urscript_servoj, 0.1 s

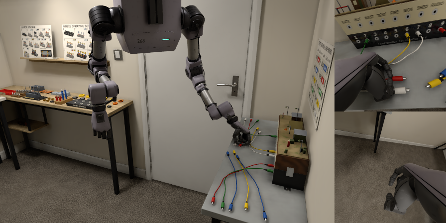R joints -52 2 136 0 -76 0, 90 -280 136, -49 -4 -87, 87 1 -49, 10, tips 15 29 108, 22 64 109, 5 44 74, -11 40 66, -27 38 60. L joints -32 16 84 -24 -23 101, 266 413 -4, 29 -29 -91, -51 -85 11, 0, tips 15 -37 106, 21 -51 108, 5 -44 69, -11 -40 61, -27 -38 55. Torso joints 792. Base. Camera 1173 -399 646, -86 36 -35, 39 92 -3
servoj([-0.9074, 0.0337, 2.3733, -0.0063, -1.3284, 0.0001]) # right
rq_move(229) # right
set_thumb([0.015, 0.029, 0.108]) # right
set_index([0.022, 0.064, 0.109]) # right
set_middle([0.005, 0.044, 0.074]) # right
set_ring([-0.011, 0.040, 0.066]) # right
set_little([-0.027, 0.038, 0.060]) # right
servoj([-0.5498, 0.2863, 1.4579, -0.4201, -0.3963, 1.7543]) # left
rq_move(255) # left
set_thumb([0.015, -0.037, 0.106]) # left
set_index([0.021, -0.051, 0.108]) # left
set_middle([0.005, -0.044, 0.069]) # left
set_ring([-0.011, -0.040, 0.061]) # left
set_little([-0.027, -0.038, 0.055]) # left
set_torso([0.792])
set_base([0.000, 0.000, 0.0000])

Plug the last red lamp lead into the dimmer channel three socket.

servoj([-0.9073, 0.0303, 2.3747, -0.0075, -1.3300, -0.0025]) # right
rq_move(228) # right
set_ring([-0.011, 0.040, 0.067]) # right
servoj([-0.5829, 0.3022, 1.5282, -0.4165, -0.4441, 1.7677]) # left
set_thumb([0.016, -0.041, 0.106]) # left
set_index([0.021, -0.047, 0.107]) # left
set_middle([0.005, -0.044, 0.066]) # left
set_ring([-0.011, -0.040, 0.059]) # left
set_little([-0.027, -0.038, 0.054]) # left
